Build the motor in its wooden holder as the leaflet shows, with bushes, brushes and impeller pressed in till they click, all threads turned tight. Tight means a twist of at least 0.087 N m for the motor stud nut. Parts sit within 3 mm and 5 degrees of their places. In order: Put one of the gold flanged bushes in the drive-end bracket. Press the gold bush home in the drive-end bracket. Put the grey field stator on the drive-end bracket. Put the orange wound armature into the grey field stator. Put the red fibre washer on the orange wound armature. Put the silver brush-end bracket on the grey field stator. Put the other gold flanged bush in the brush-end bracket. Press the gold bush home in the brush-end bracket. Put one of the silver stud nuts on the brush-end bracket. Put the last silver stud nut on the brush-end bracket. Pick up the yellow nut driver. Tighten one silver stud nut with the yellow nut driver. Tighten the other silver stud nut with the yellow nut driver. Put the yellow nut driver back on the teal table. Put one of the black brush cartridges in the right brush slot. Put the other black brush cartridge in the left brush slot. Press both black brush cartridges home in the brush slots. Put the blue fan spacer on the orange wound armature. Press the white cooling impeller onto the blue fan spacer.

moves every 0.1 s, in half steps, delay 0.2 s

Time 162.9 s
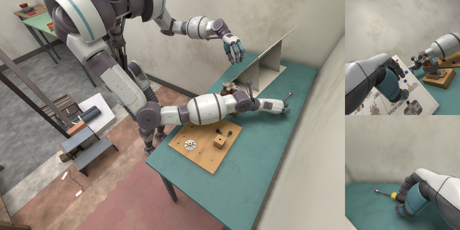C549 R617673400554569548578479441034t525530653i534584655m509586655e452647377 L573642466521579442472562574040t521472653i530411655m506411654e474630590

Rt497500499i500497499m500499499
Rt499514495i499490496m500494496
Rt500527490i498482494m499487493
Rt501535487i497480494m499483493
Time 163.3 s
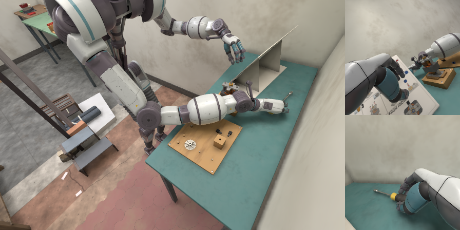C549 R617673399555569547578479441026t524535653i534581655m509582654e451648378 L573642466521579442472562574040t521472653i530411655m506411654e474630590

Rt502533488i497481494
Rt502534487i496480493m499483493
hold
hold
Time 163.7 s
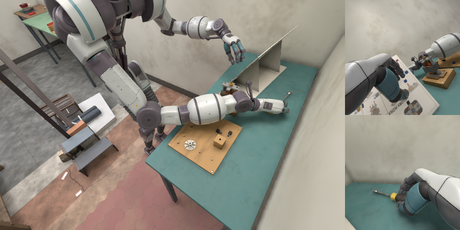C549 R617673400555569547578479441023t524536652i534579655m509581654e451648378 L573641466521579442472562574040t521472653i530411655m506411654e474630590

R499496498e501496490
R498486497
R496462493494496501500t502531489i498481494m499484494
R488438488487488501500t501524492i498484495m499487495
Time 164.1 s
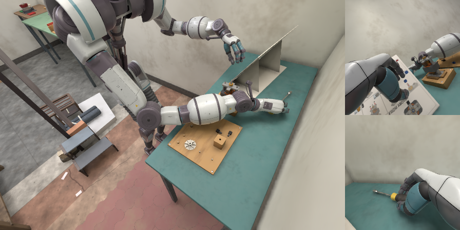C549 R617672399555569547578479441023t523537652i533580655m509581654e451647377 L573642466521579442472561574040t521472653i530411655m506411654e474630590

R480418479474478500500
R473412475465470500500t502528490i497483495m499485494
R469410472456464501500t503532488i497481494m499483493e504414376
R467414473452460501500t503533487i497480493m499482492e505398375
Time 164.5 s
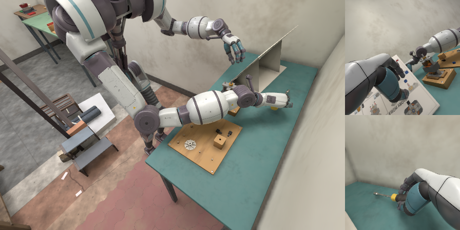C549 R613658396549577541584470456023t523537652i534579655m508581654e451640363 L573641466521579442473562574040t521472653i530411655m506411654e474630590

R466420476451458500500e506390384
R468426482451458500500e507388397
R467430485449458501500e510386409
R467434485450458503500e511386423
